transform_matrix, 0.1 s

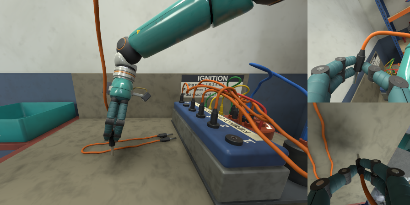R 454 84 927, -30 20 -93, -93 -26 24, 3, tips 0 -10 144, 12 10 146, -12 10 146. L 531 130 1354, 42 -90 3, -75 -37 -55, 8, tips 0 13 145, 12 -12 146, -12 -13 146. Base. Head -4 13. Camera 201 -7 1071, 97 -7 -23, -7 -100 0
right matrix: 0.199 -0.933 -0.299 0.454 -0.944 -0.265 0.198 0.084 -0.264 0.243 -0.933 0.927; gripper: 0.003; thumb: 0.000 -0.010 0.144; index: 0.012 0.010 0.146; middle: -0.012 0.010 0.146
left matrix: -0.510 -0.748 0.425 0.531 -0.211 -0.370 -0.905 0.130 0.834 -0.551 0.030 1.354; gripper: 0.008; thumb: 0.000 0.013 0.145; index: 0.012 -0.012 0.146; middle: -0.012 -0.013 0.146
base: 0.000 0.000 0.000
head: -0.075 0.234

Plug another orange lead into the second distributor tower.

right matrix: 0.209 -0.941 -0.266 0.456 -0.942 -0.266 0.204 0.081 -0.263 0.208 -0.942 0.945; gripper: 0.000; thumb: 0.000 0.012 0.132; index: 0.012 -0.009 0.138; middle: -0.012 -0.008 0.137
left matrix: -0.509 -0.749 0.425 0.531 -0.211 -0.370 -0.905 0.130 0.835 -0.550 0.030 1.354; gripper: 0.000; thumb: 0.000 0.001 0.140; index: 0.012 -0.002 0.142; middle: -0.012 -0.001 0.141
